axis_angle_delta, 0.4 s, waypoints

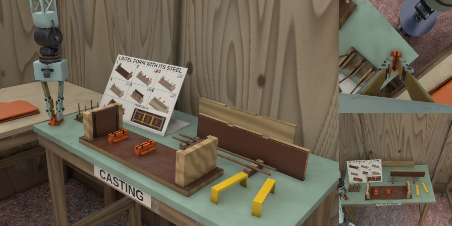R 502 82 894, 0 0 -100, -61 79 0, 18. Base. Camera -268 -1282 1462, 70 63 -35, 67 -74 2

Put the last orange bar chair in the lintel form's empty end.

position: 0.1 -2.7 7.5; rotation: 0.01 -0.08 -1.00 3.7; gripper: 1.0
base: 0.0 0.0 0.0
